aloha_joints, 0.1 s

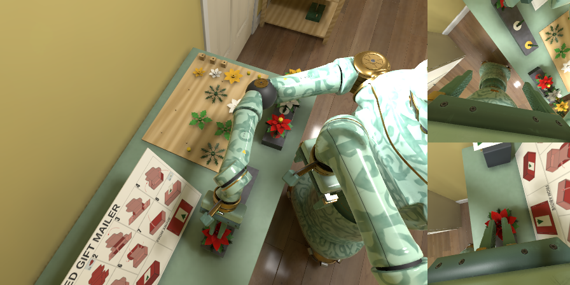R joints 102 9 -79 73 -126 82 -12, 651 62 905, 31 39 -87, 79 -61 1, 14. L joints 137 18 -84 102 -99 122 -133, 412 29 1071, 0 0 -100, 0 -100 0, 110. Torso joints 184. Base. Camera 658 184 1696, -7 -45 -89, -97 24 -4
[2.398, 0.313, -1.460, 1.782, -1.728, 2.125, -2.330, 1.00, 1.784, 0.154, -1.378, 1.272, -2.207, 1.438, -0.213, 0.13, 0.184, 0.000, 0.000, 0.000]

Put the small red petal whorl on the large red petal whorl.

[2.397, 0.313, -1.459, 1.782, -1.728, 2.125, -2.330, 1.00, 1.771, 0.145, -1.383, 1.253, -2.209, 1.425, -0.222, 0.10, 0.184, 0.000, 0.000, 0.000]
